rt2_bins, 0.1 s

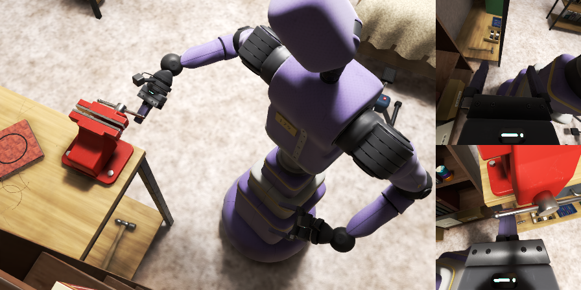R 302 -358 896, 89 20 -41, 22 -97 1, 0. L 181 95 792, 36 -86 -36, -91 -40 5, 68. Camera 476 165 1819, -28 -31 -91, -75 67 0

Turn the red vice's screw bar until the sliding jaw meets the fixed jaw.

0 130 124 141 128 128 128 255 128 128 128 128 128 128 0
